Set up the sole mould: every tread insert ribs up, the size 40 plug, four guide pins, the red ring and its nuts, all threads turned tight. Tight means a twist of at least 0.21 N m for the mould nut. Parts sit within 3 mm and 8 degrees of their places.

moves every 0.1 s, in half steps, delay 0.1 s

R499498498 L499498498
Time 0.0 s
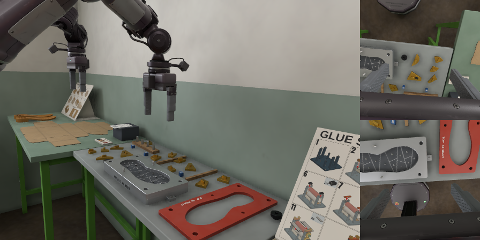C510 R484534445500600500562500422110e456455374 L396522516500600500438500578110e322447498

R499494498 L499494498
R498482497e501486504 L498482497e507484502
R498468497e501468504 L498466497e507466502
R498454497e499458506 L498454497e507456499
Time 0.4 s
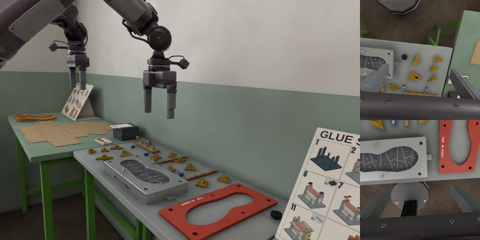C510 R484531445500600500562500422110e455454374 L396519516500600500438500578110e322445498

R498446497e496458508 L498446497e509454495
R499452498e499460508 L499452498e509458498
R500458497e501462507 L500458497e508460501
R500460497e501462507 L500460497e508460501
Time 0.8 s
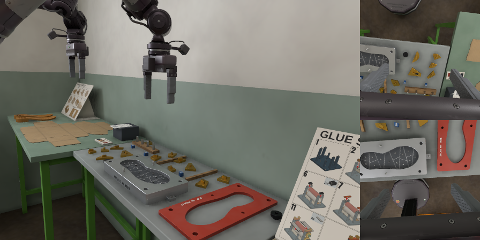C510 R484521445500600500562500422110e455444374 L396509516500600500438500578110e322435497

R499462498e501462507 L499460498e507460502
R498460497e502462506 L498460497e506460501
R498464497e502464506 L498464497e507460502
R498474497e505470506 L498474497e506468508
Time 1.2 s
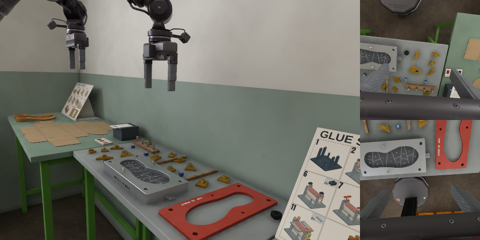C510 R484512445500600500562500422110e455435374 L396500516500600500438500578110e322426497

Le508486507
hold
hold
hold
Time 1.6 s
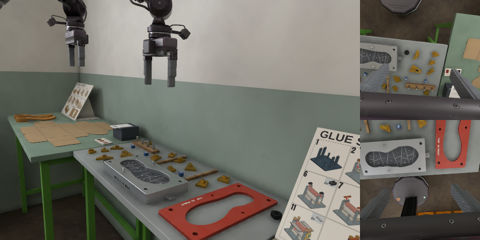C510 R484510445500600500562500422110e456431374 L396498516500600500438500578110e322422498

hold
hold
L494498502
L487498513502500499500
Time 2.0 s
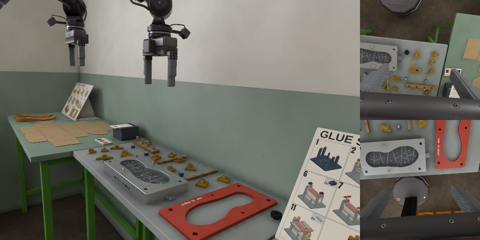C510 R484510444500600500562500422110e456431374 L396498516500600500438500578110e322422498

L478498527502500496500
L467500539503498495500
L456502548505498493500
L447506555505500493500e456514502
